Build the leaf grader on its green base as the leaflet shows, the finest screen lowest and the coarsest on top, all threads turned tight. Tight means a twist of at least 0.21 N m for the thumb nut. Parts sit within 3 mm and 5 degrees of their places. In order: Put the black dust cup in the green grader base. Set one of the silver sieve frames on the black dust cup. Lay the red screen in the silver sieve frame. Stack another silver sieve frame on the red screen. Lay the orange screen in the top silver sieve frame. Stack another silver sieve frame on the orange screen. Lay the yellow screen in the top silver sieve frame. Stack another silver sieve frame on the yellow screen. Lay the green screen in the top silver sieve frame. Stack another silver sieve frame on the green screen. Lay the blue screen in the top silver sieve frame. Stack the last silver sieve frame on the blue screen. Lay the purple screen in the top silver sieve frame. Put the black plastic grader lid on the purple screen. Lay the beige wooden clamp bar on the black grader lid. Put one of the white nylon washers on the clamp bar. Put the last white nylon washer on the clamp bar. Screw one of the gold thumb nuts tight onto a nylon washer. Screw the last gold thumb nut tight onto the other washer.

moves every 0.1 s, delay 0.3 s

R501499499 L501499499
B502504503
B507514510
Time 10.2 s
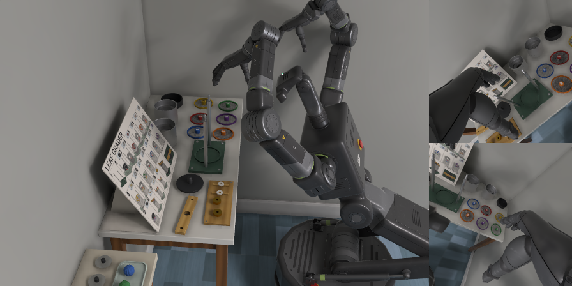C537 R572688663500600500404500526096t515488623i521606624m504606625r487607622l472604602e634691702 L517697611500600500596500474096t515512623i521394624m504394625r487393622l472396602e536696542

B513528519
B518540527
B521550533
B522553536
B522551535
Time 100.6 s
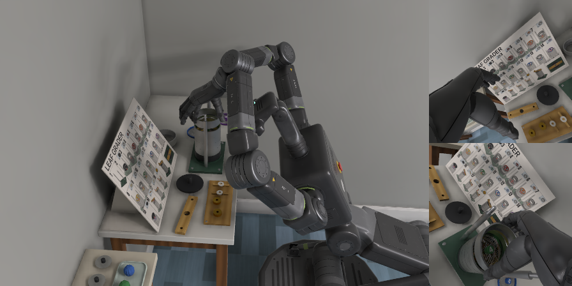C537 R494735614500600500407500464093t514491624i522598625m504600625r487597622l473593608e567705680 L491697553500600500600500492096t515512623i521394624m504394625r487393622l472396602e523696489

R501501499t500499500i500501500m500501500r500501500
R501500499i500501500m500501500r500501500l500501499
Rt500499500i500502500m500502500r500502500l500502499
Rt499500500i500502500m500502500r500503500l500503499
Rt500497499i500503500m500506499r500507500l500507497 L501499499
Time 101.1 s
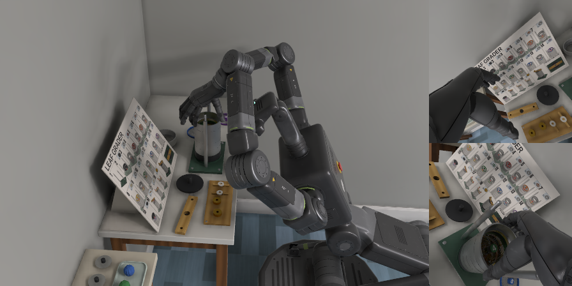C537 R494739614500600500407500464096t515489623i521600625m504601625r487597622l473593608e567706681 L491697553500600500600500492096t515512623i521394624m504394625r487393622l472396602e523696489

Rt500491496i500511496m500509497r500512497l499514493
Rt501491495i500509496m500507497l500511494
Rt501497498i499506497
R501496500t500502500i499501499l499505497
R501489500t500504501r501501500l499504497e497500499
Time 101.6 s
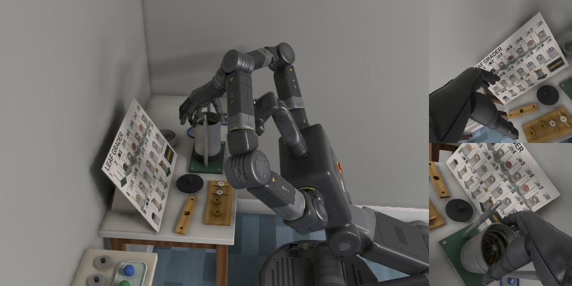C537 R494739614500600500407500464096t514484622i522606624m504608624r487605621l473598605e567706681 L491697553500600500600500492096t515512623i521394624m504394625r487393622l472396602e523696489

R501479501t500502501
R499465506
R497455514t500497498i500497502m500498502r500498502l500495503
R494455526t500503501i500492504m500492503r500492503l500492505
R492463535t500508504i500488504m500489503r500488502l500490505
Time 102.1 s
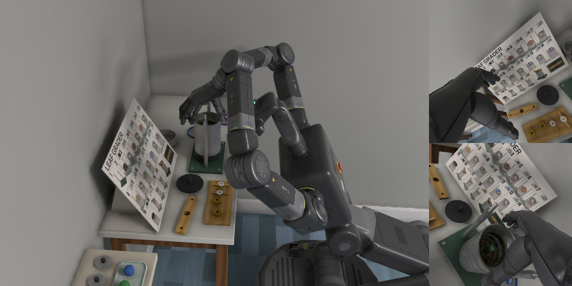C537 R494735614500600500407500464096t515483620i521611621m504611622r488612619l472607600e567706681 L491697553500600500600500492096t515512623i521394624m504394625r487393622l472396602e523696489

R490476539501502500500t500511505i500488503m500488502r500488501l500490505
R490491538502503500500t500510503i500491501m500489500r500489500l500492503
R491509535503504501500t500510501i500490500m500488500r500487500l500492502
R492525531504505501500i500489500m500488500r500487500l500490501
R493538527504506501500t500509500i500489500m500488500r500487500l500486501
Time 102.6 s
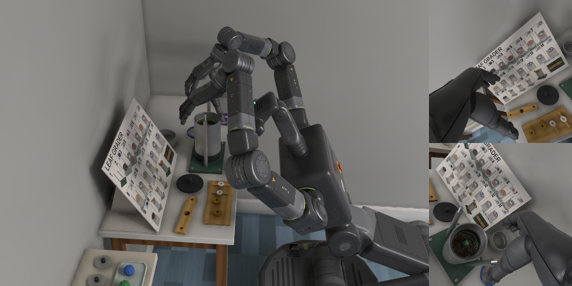C537 R490716628500600500406500465096t515488623i521599625m504601625r488600621l473595607e567705680 L491697553500600500600500492096t515512623i521394624m504394625r487393622l472396602e523696489

R494546523504507501500t500512500i500489500m500488500r500488500l500487500
R495551521504507502500t500513500i500489500m500488500r500488500l500495500e504528519
R496552519504506502500t500512500i500489500m500489500r500495500l500497500
R495553518504505501500t500512500i500495500m500495500r500495500
R495552517503504501500t500511500i500495500m500496500r500497500
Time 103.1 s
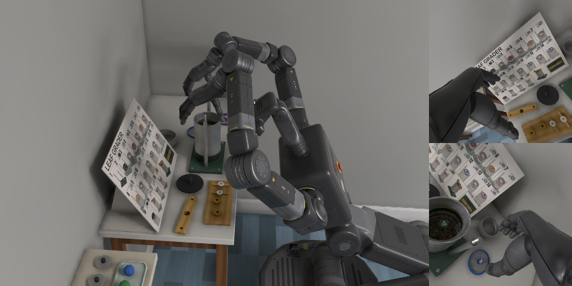C537 R486730644499600506403501474065t515503624i521584626m504582625r488581621l473577609e570713687 L491697553500600500600500492096t515512623i521394624m504394625r487393622l472396602e523696489

R496552517502503501500t500505499i500496499
R497549516501502500500t501518496i500486497m500493498
R497537512501501500500t500502500i500499500m500499500
R498524508t501510498i500496499m500497499
R499510503t500494502i500506501m500503501
